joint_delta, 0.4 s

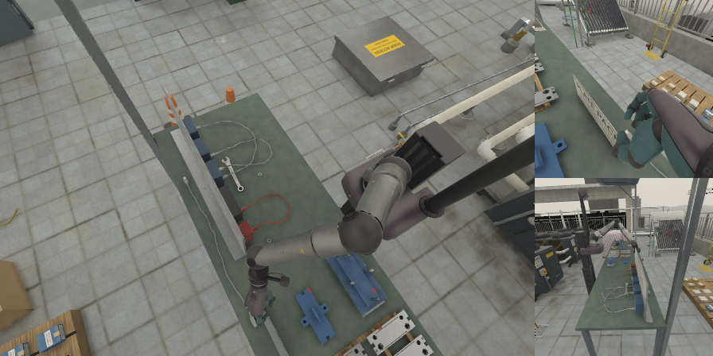R joints -20 63 -29 85 -83 -59 92, 608 163 183, -24 41 -88, 84 54 2, 11, tips 18 29 106, 18 65 108, 6 44 74, -10 40 66, -21 39 59. Torso joints 892. Base. Camera 648 122 1227, -25 -35 -90, -87 50 5

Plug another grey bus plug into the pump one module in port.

R564683518249501519566504t499498500i499502500m500500500r500500500l500500500 B500500500
